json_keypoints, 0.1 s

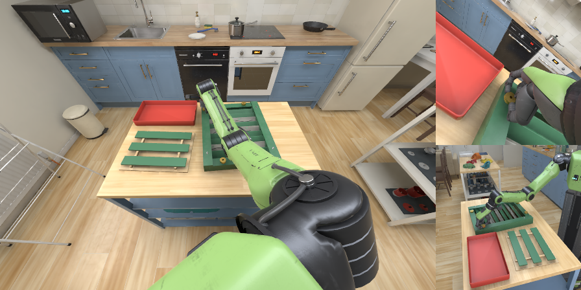R 701 -365 53, 0 0 -100, 87 -50 0, 6, tips 7 32 106, 27 61 108, 7 44 74, -10 41 67. Base. Head -35 52. Camera 112 -43 585, 51 -35 -79, -57 -82 0
{"arm": {"points": [701.0, -365.0, 172.8, 690.0, -358.7, 52.8, 712.3, -371.5, 52.8], "thumb": [6.8, 32.1, 106.1], "index": [27.3, 61.4, 107.6], "middle": [6.5, 44.3, 74.4], "ring": [-10.0, 41.0, 66.5]}, "base": [0.0, 0.0, 0.000], "head": [-0.609, 0.906]}

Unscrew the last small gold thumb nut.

{"arm": {"points": [701.4, -365.3, 172.1, 690.4, -359.1, 52.1, 712.4, -371.7, 52.1], "thumb": [3.5, 31.6, 106.0], "index": [30.8, 62.9, 107.6], "middle": [6.5, 44.4, 74.4], "ring": [-9.9, 41.0, 65.8]}, "head": [-0.608, 0.906]}
